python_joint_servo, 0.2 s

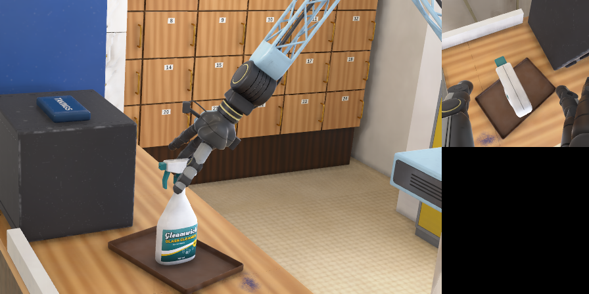R joints -35 37 25 114 65 -7 10, 462 634 242, 22 52 -82, 91 -42 -2, 152, tips 0 -89 177, 30 121 160, 0 86 179, -30 123 158. Torso joints 698. Camera -1023 1377 888, 82 -47 -33, -47 -88 8
arm.servo_j([-0.611, 0.654, 0.440, 1.992, 1.132, -0.118, 0.168])
arm.gripper.move(0.152)
arm.move_thumb(0.000, -0.089, 0.177)
arm.move_index(0.030, 0.121, 0.160)
arm.move_middle(0.000, 0.086, 0.179)
arm.move_ring(-0.030, 0.123, 0.158)
torso.move(0.698)

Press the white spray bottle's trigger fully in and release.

arm.servo_j([-0.627, 0.672, 0.481, 2.000, 1.177, -0.270, 0.282])
arm.gripper.move(0.148)
arm.move_thumb(0.000, -0.087, 0.176)
arm.move_index(0.030, 0.125, 0.157)
arm.move_middle(0.000, 0.084, 0.178)
arm.move_ring(-0.030, 0.125, 0.156)
